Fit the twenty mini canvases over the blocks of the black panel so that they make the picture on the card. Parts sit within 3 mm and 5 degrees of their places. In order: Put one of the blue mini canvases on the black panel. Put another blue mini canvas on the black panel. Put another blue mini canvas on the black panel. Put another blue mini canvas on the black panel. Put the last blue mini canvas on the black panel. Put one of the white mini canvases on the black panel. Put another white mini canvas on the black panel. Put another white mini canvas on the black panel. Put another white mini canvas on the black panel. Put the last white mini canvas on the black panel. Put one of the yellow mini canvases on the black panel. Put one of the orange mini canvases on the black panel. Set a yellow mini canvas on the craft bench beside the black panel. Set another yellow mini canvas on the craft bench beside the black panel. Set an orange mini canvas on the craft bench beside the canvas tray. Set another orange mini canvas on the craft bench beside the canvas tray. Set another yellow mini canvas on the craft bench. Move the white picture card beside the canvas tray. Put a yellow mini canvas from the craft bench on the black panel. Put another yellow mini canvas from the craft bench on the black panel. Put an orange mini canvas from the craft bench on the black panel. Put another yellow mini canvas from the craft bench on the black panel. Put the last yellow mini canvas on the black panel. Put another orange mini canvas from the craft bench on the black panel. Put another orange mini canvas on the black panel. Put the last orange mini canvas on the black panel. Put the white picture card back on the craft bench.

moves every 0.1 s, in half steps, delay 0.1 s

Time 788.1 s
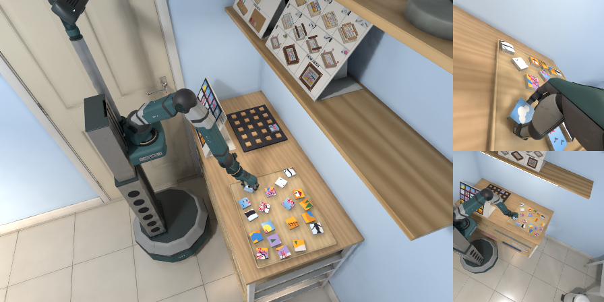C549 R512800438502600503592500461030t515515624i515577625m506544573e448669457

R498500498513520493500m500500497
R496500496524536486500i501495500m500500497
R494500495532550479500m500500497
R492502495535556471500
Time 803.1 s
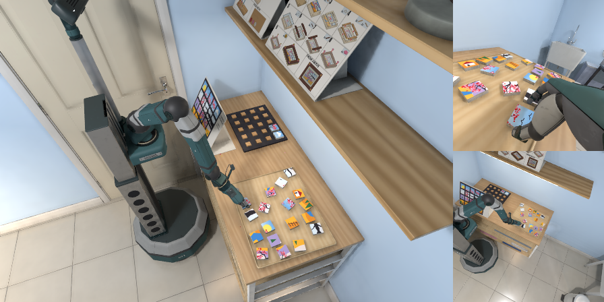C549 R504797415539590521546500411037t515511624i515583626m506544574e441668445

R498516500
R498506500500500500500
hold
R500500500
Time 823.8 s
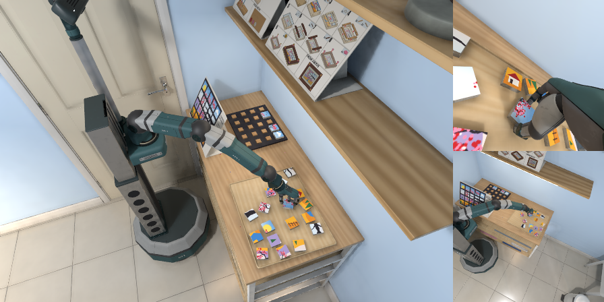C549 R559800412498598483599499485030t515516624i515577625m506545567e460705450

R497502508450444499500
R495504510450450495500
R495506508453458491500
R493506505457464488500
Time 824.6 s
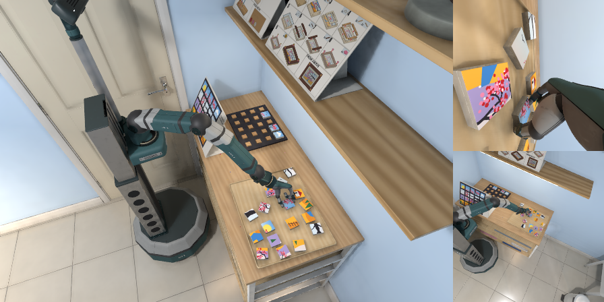C549 R559801413527573437592500539029t515516624i515577625m506545567e460698454

R500500500
R500500500500500500500
hold
R500500500t500503500i501497500
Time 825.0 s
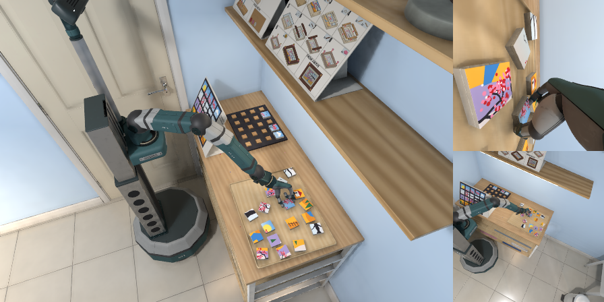C549 R559801413527572436592500539029t515517624i515577625m506545567e460698454

Rt500499500i500501500
Rt500498500i500502500
Rt500496500i500504500
Rt500496500i500504500
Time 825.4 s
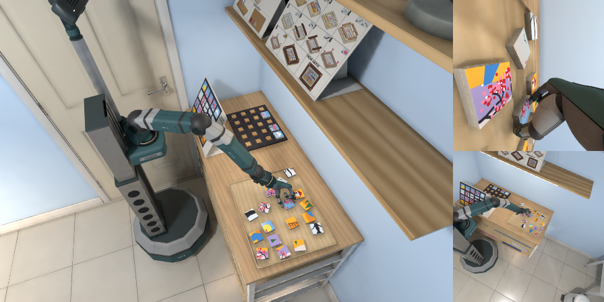C549 R559801413527572436592500539032t515515624i515579625m506545567e460698454

hold
Rm500499503
Rt500499500m500499505
R500494500m500500506
R500482500m500500505
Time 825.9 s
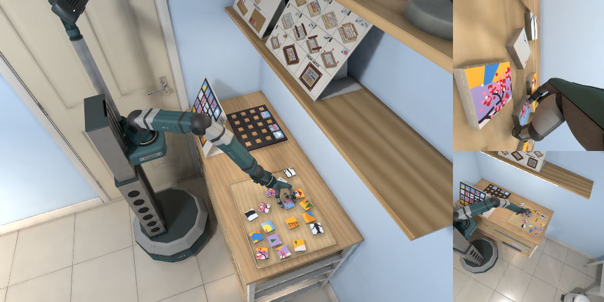C549 R559801413527572436592500539036t515512624i515582625m506544569e460698454

R500472500502502500500
R500470500506504503500
R502474496516510506500
R503484494529520509500
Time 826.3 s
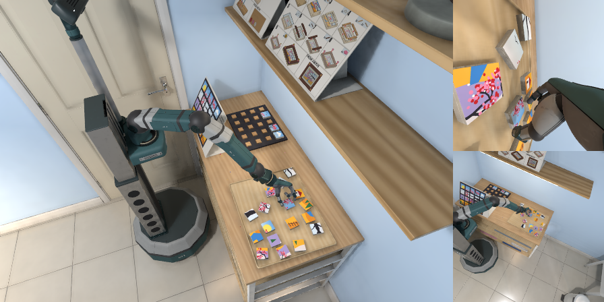C549 R559796413526573437592500538037t515511624i515582625m506544574e459695454

R505490492543534512500
R507494493551544511500
R507496493556554508500
R505496492556562502500
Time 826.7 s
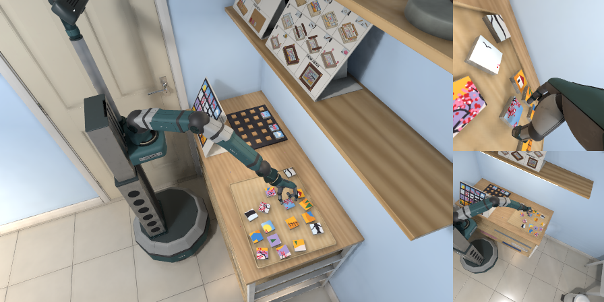C549 R559794413508589456598499517037t515511624i515582625m506544574e459696453

R501496490557568496500
R499498490556574488500
R497500490552576481500
R495500491549576475500
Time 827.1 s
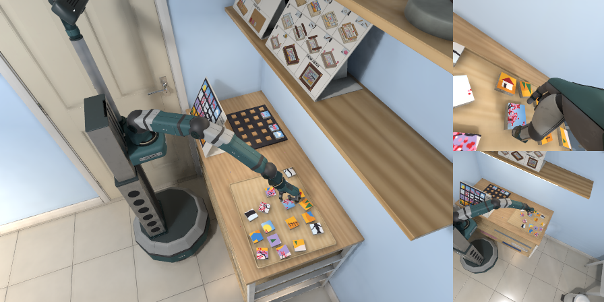C549 R559794412499600494595499470037t515511624i515582625m506544574e459701450

R493502493545572468500
R490504495542568462500
R490504495538560458500
R488504497533552453500
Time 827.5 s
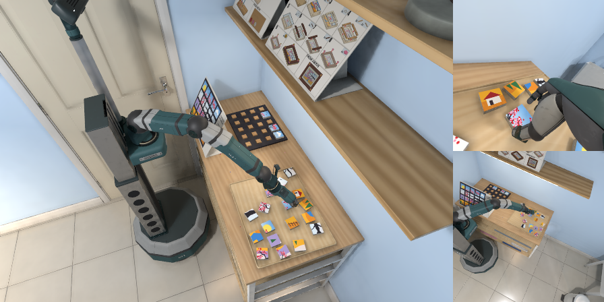C549 R559794412524594522568500427037t515511624i515582625m506544574e457696449

R490504499529542455500
R490506499523532456500
R494506499516522465500
R496504500510512479500
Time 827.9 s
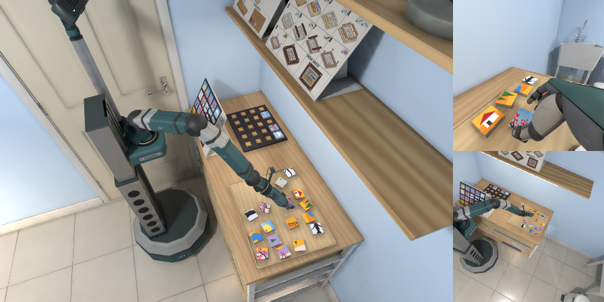C549 R558794412560575527542500409037t515511624i515582625m506544574e456694448

R500502502505506490500
hold
hold
hold
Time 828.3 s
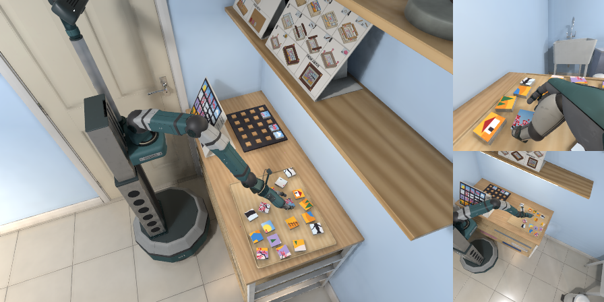C549 R558795412569567527536500407037t515511624i515582625m506544574e456695448

R500512500
R500524500
R500530500498498502500
R500528500
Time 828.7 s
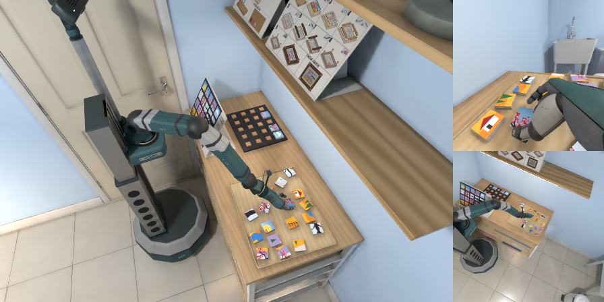C549 R558798412569568527536500407037t515511624i515582625m506544574e457697448

R500516500
R500506500
hold
hold
Rt500505500i500495500
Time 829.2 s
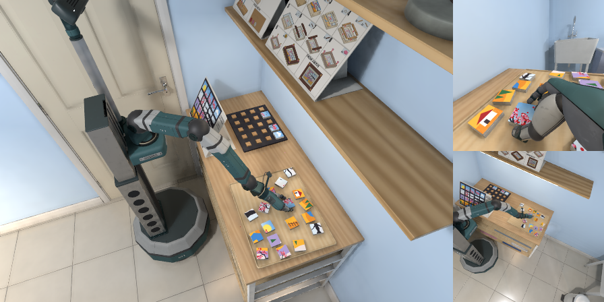C549 R558801412568568527537500407037t515511624i515582625m506544574e458700447

hold
Ri500495500
Rt500504500i500495500
Rt500501500i500498500
Rt501505500i501495500m500500498
R500500500500500502500i501496500m500500497
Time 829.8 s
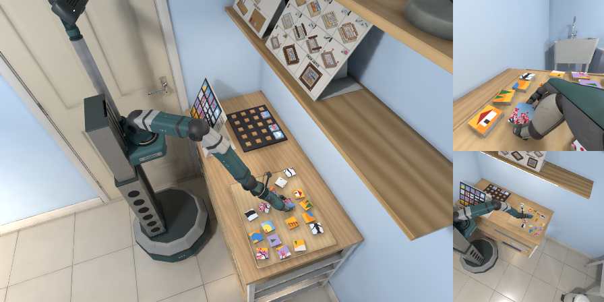C549 R558801412568568527537500407031t515515624i515577625m506544574e458700447

R500500500497498506500t501506500i501495500m500500497
R502498502495492514500t500506499i500494499m500500497
R504496502489484525500m500500497
R508494505482476534500m500500497
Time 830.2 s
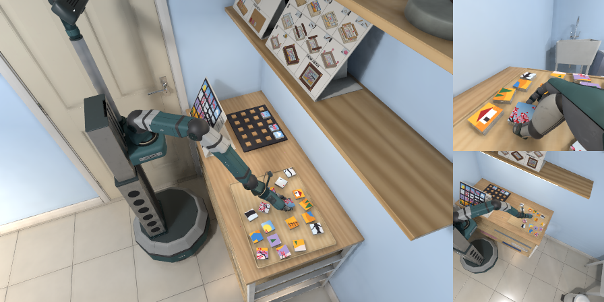C549 R558801412562573527540500408029t516516625i515577625m506544570e457700447

R508494505478468540500
R508494505474462540500i501495500m500500498
R507494507470454539500
R509496507468448537500
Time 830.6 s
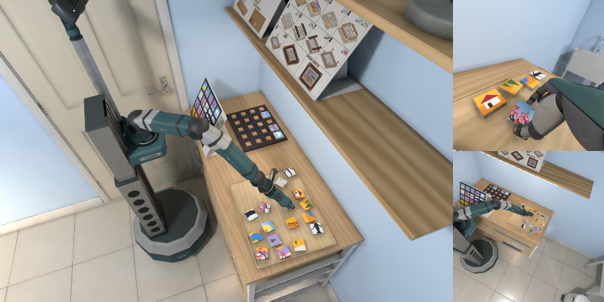C549 R559800413533591525561499421030t515516624i515577625m506544567e458699448

R509498509464444535500
R507498511463440528500
R505498513462440522500
R503500512464446516500
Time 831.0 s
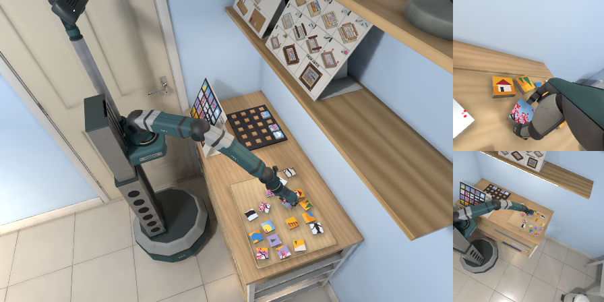C549 R559800414505600507588499452029t515516624i515577626m506544567e459703450

R503500508475462512500
R502494504485478507500
R500470502
R500448504498498500500
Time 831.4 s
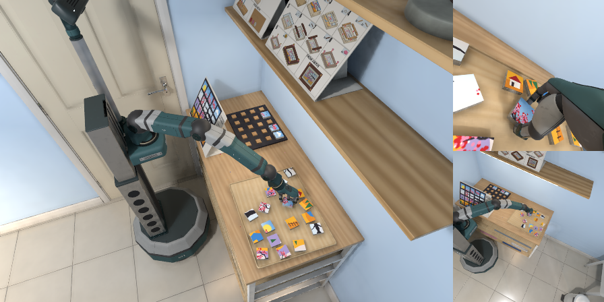C549 R559799415498600491597500475029t515516624i515577626m506544567e460704451

R499446514500498500500
R499462530
R497480566502494500500
R496492602504490500500
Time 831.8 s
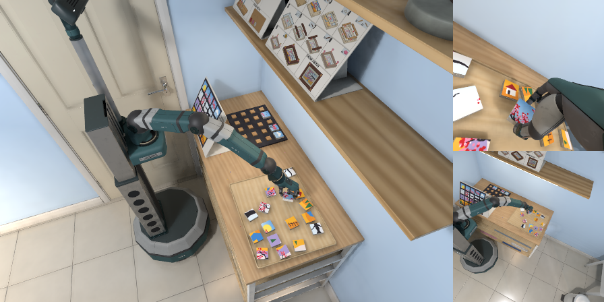C549 R559790419498600492597500476029t515516624i515577626m506544567e459696453

R493498628504486502500
R494500638504486502500
R494500642506484503500
R494500642506484501500
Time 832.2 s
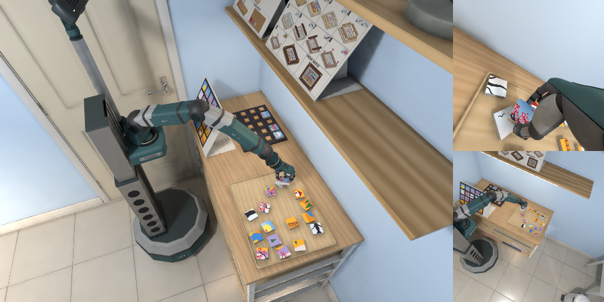C549 R558790445498600494599501486029t515516624i515577626m506544567e459687463

R493500644506484501500
R493500644506484503500
R493500644506484503500
R493500644506484503500
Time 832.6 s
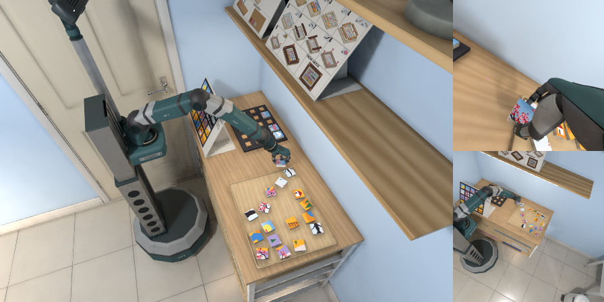C549 R556790473498600497600502497029t515516624i515577626m506544567e459682475

R493500644504484500500
R493498644504482500500
R493500644504484502500
R493500646506484503500
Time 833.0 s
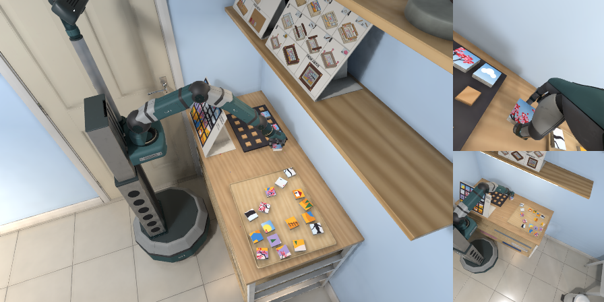C549 R555790502497600500599503510029t515516624i515577626m506544567e459681488

R493502646506484503500
R493500644504484502500
R491500644504484502500
R492502642504486502500
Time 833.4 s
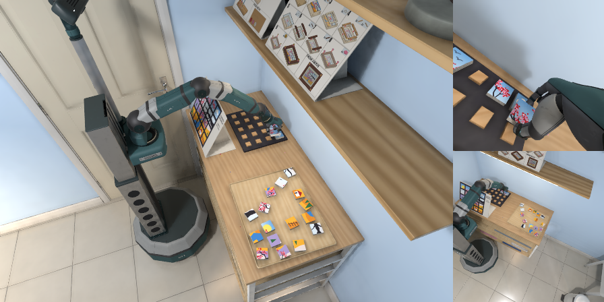C549 R553790531495600502598505521029t515516624i515577626m506544567e458685501

R492506636504486500500
R494512620504488500500
R496518584504492500500
R497520550
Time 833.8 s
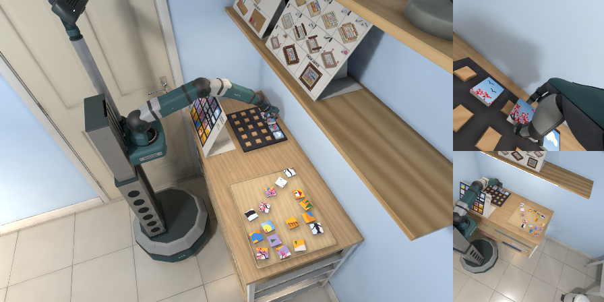C549 R552792557493600504595506530029t515516624i515577626m506544567e458694512

R498514522
R499508508
hold
hold
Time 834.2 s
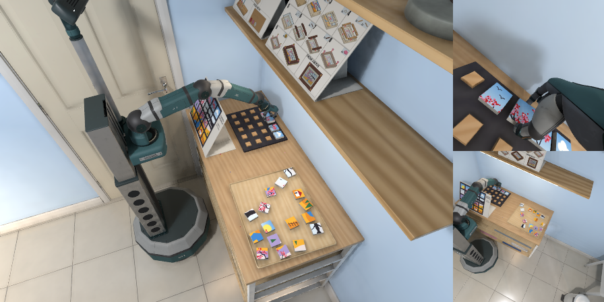C549 R552794561493600505595505531029t515516624i515577626m506544567e458699515

hold
R500502502
R502506504502502500500
R502510504
R500512500
R498510498
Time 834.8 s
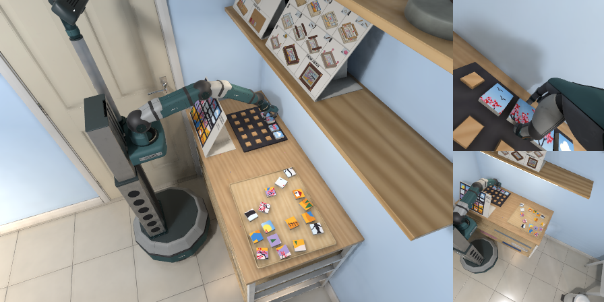C549 R552795562493600506595505530029t515516624i515577626m506544567e458700516

R498506496500500496500
R498504496503500494500
R498506496503500494500
R498506498502500496500
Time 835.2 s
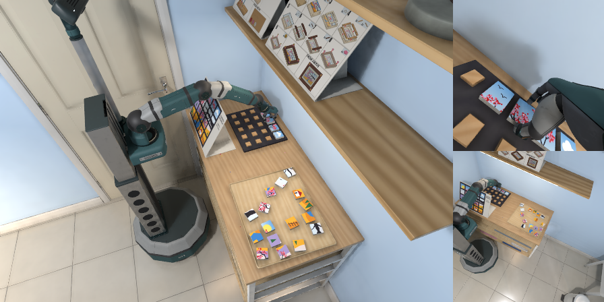C549 R552797562495600506595503530029t515516624i515577626m506544567e458700515

R498506498502500496500
hold
hold
R500500500
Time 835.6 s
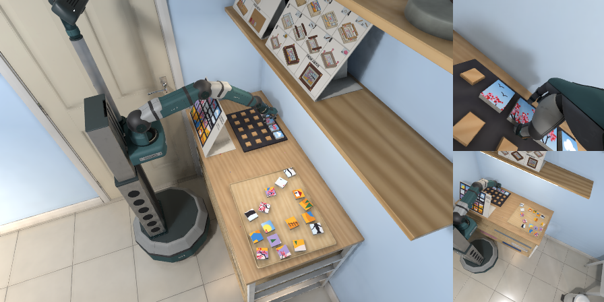C549 R552798561498600508595500530029t515516624i515577626m506544567e458699515

hold
Rt501504500i500495499
Rt500501500i500498500
R500498500t500499500i500501500
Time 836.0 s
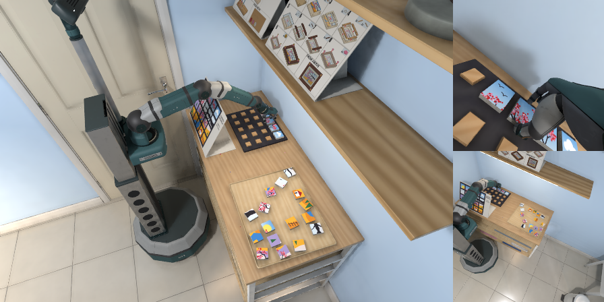C549 R552798561498600508595500530029t515516624i515577626m506544567e458699515

Rt500497500i500503500
R500496500t500496500i500504500
R500484500
R500470498i500503500m500500503
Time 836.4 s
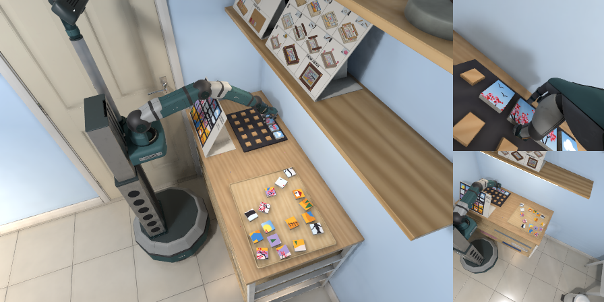C549 R552798561498600508595500530033t515513624i515580625m506544567e458699515

R500462498m500500505
R499464492500502500500i500501500m500500506
R495476467502506502500
R492490437504514502500m500500503
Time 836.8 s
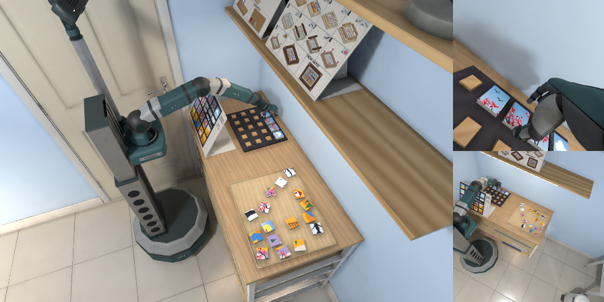C549 R551791561498600508595500530036t515511624i515582625m506544571e457693515

R488498400506522503500
R487500374508528501500
R484500360508532501500
R482502355508532501500
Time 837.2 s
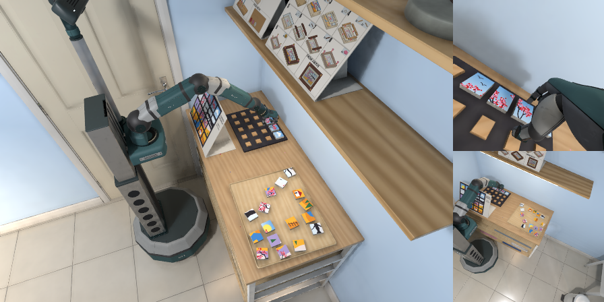C549 R549790543499599512599500516037t515511624i515583626m506544574e456684507

R482500355508532501500
R482500355508534501500
R485500354508534501500
R485502354508534501500
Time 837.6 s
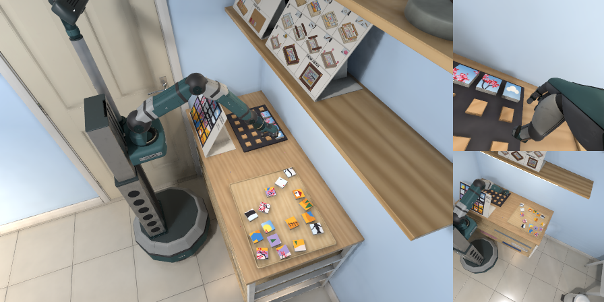C549 R546790514502598518600499492037t515511624i515583626m506544574e455675494

R483502354508534499500
R481500353508536499500
R481500353506536499500
R481500353506534497500
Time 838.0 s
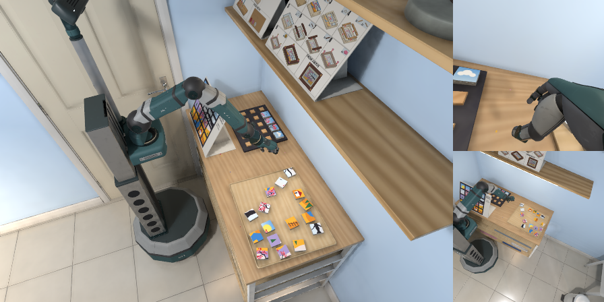C549 R543790485508597523595500467037t515511624i515583626m506544574e454672480

R483500355506534497500
R481502355506536497500
R481500355507534495500
R481500353505534494500
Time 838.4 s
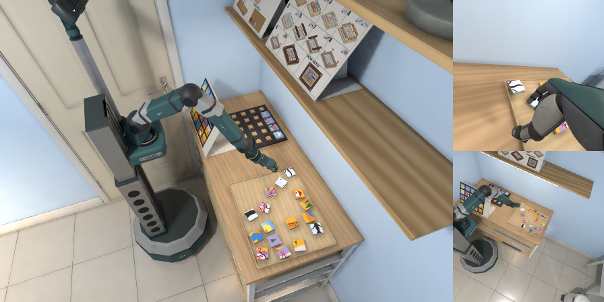C549 R539790457516595525583500445037t515511624i515583626m506544574e452671467

R481500353505534494500
R479502355507534495500
R479502355505532494500
R479500355505532492500
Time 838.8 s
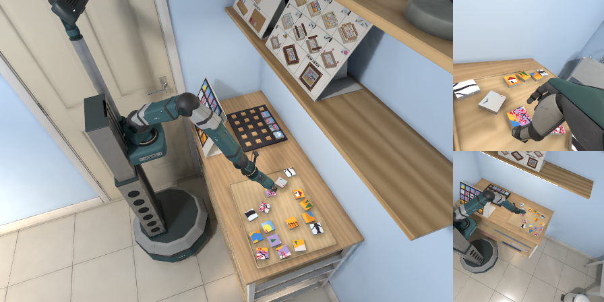C549 R536790428526593524568500426037t515511624i515583626m506544574e449673454

R479500355503532492500
R478502359503530492500
R481510371503526494500
R483518392503522494500
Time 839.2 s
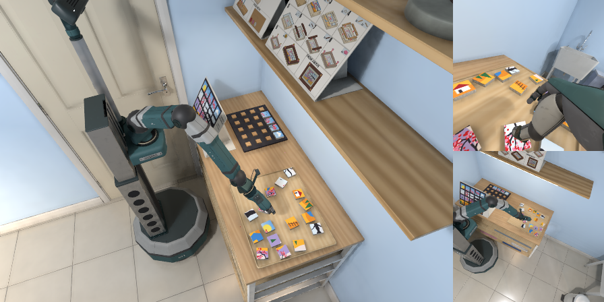C549 R533790399536591521550500413037t515511624i515583626m506544574e446678442

R487520426500514496500
R492518461500508498500
R495512485
hold
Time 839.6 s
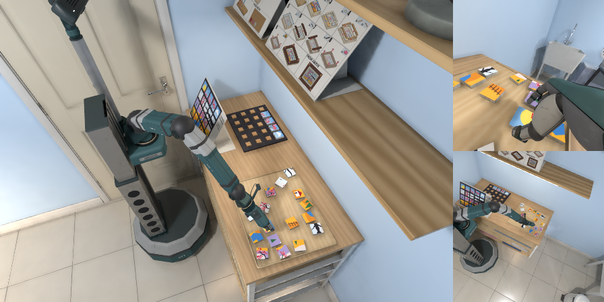C549 R531793383540590518540501408037t515511624i515583626m506544574e445685435

R498500498
hold
hold
hold
R500512500
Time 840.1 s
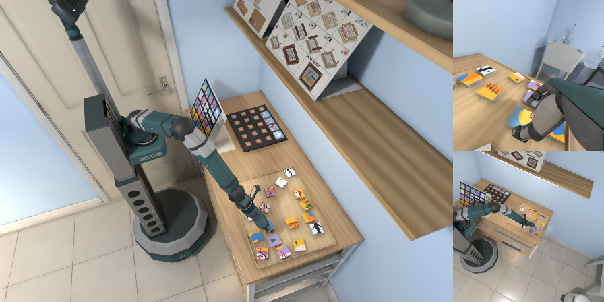C549 R530794382540590518540500408037t515511624i515583626m506544574e445685435

R500524502
R500530502500500498500
R500526502
R498516500
